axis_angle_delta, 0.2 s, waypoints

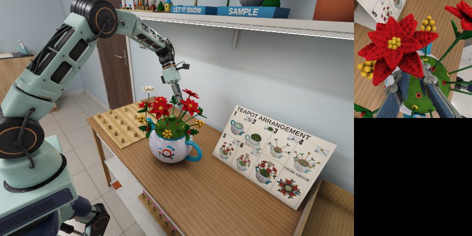R 606 24 284, 3 -51 -86, -74 -59 32, 17. Base. Camera 136 -513 666, 54 65 -53, 78 -62 4

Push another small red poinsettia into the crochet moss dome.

position: -1.0 2.0 3.0; rotation: -0.28 0.76 0.58 0.5
base: 0.0 0.0 0.0
